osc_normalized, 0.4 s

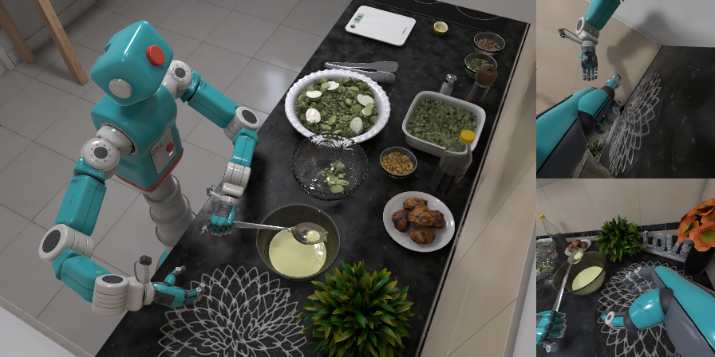R 385 -286 1100, 0 86 -50, 97 -13 -23, 41, tips 10 6 82, 14 56 82, 3 56 82, -8 56 81, -18 58 72. L 335 -138 968, 19 -51 -84, -8 84 -53, 0, tips 36 -66 51, 15 -31 37, 3 -30 35, -8 -28 32, -20 -28 31. Camera 719 -502 1936, -31 49 -82, 88 48 -4

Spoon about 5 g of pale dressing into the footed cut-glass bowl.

[0.000, 0.000, 0.000, 0.000, 0.000, 0.000, -0.30, 0.000, 0.000, 0.000, 0.000, 0.000, 0.000, 0.000, 0.000, 0.000, 0.000, 0.000, 0.000, 0.000, 0.000, 0.000, 0.000, 0.000, 0.000, 0.000, 0.000, 0.000, 1.00, 0.000, 0.000, 0.000, 0.000, 0.000, 0.000, 0.000, 0.000, 0.000, 0.000, 0.000, 0.000, 0.000, 0.000, 0.000]
